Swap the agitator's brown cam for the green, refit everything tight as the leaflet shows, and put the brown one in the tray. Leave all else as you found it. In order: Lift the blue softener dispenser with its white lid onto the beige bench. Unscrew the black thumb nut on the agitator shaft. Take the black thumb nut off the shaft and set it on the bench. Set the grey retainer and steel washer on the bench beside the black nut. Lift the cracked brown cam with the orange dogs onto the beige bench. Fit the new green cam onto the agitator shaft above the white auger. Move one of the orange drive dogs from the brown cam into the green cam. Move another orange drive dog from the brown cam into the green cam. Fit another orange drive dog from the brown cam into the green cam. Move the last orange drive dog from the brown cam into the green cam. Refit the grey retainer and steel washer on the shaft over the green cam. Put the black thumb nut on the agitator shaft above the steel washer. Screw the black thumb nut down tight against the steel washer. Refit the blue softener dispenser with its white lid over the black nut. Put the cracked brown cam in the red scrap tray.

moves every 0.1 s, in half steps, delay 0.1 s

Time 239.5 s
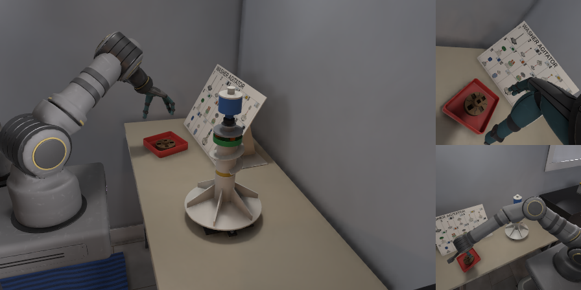C528 R454624539500600500584500555080t513490603i518589604m504589606e448552449

hold
hold
hold
hold
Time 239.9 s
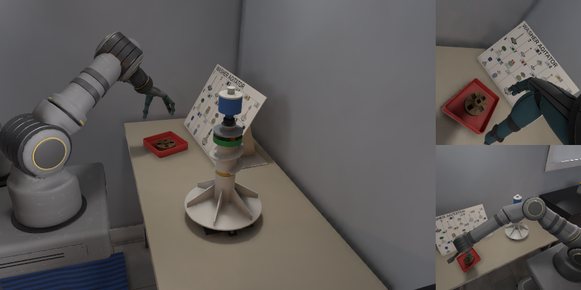C528 R454624539500600500584500555080t513490603i518589604m504589606e448552449

hold
hold
hold
R501498498
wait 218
done
